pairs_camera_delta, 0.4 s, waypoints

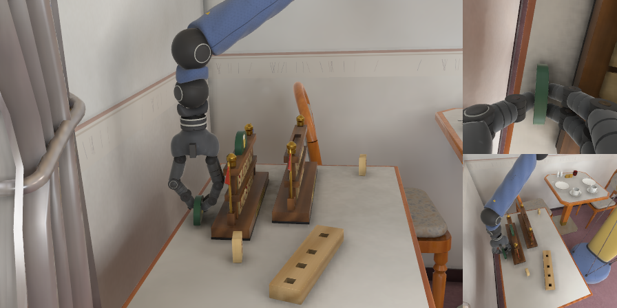R -79 110 1333, 4 95 30, 100 -2 -6, 11, tips 0 -16 176, 15 17 178, -15 16 178. Base. Camera 541, -5 -95 -29

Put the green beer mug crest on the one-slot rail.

position x=-3 y=-69 z=-20 grip=-11 thumb thumb_x=+0 thumb_y=+15 thumb_z=-6 index index_x=+0 index_y=-11 index_z=-5 middle middle_x=+0 middle_y=-12 middle_z=-5 | base forward=+0 left=+0 turn_left=+0.0
